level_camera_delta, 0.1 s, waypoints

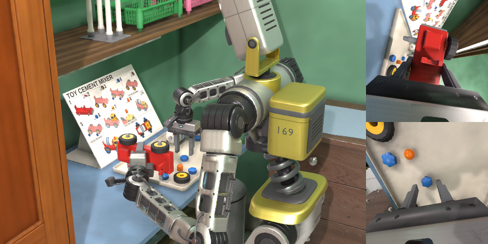R -7 869 1813, 0 100 0, -89 0 46, 47. L -143 765 1558, 1 0 100, 0 -100 0, 70. Base. Camera 913, -1 38 92, 100 1 0

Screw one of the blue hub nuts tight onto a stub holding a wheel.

R500520500 L500499500500500500490 B500500500
